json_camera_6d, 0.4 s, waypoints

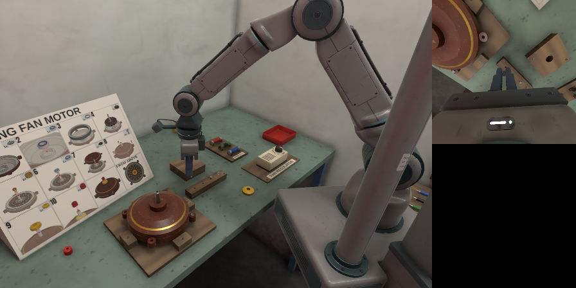R -82 79 835, -5 87 50, -11 -50 86, 8. Camera 590, 5 -86 -51
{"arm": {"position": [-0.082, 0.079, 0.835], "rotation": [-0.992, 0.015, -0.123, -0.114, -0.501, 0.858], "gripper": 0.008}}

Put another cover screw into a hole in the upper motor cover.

{"arm": {"position": [-0.203, 0.106, 0.730], "rotation": [-0.918, 0.164, -0.362, -0.395, -0.473, 0.788], "gripper": 0.000}}
